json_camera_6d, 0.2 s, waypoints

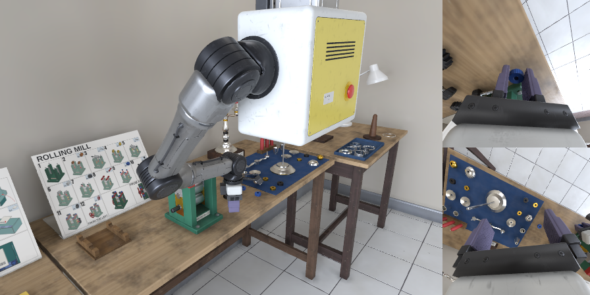R 245 -143 1338, 39 88 25, -12 32 -94, 94. L 46 219 1160, 2 94 33, 8 33 -94, 26. Base. Camera 625, -2 -95 -32
{"right": {"position": [0.245, -0.143, 1.338], "rotation": [0.911, -0.337, -0.237, -0.124, 0.324, -0.938], "gripper": 0.094}, "left": {"position": [0.046, 0.219, 1.160], "rotation": [0.997, -0.046, 0.063, 0.075, 0.328, -0.942], "gripper": 0.026}, "base": [0.000, 0.000, 0.000]}

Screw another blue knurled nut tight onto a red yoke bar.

{"right": {"position": [0.244, -0.143, 1.338], "rotation": [0.911, -0.337, -0.237, -0.124, 0.324, -0.938], "gripper": 0.094}, "left": {"position": [0.044, 0.171, 1.144], "rotation": [0.989, -0.070, 0.131, 0.147, 0.320, -0.936], "gripper": 0.000}, "base": [0.000, 0.000, 0.000]}
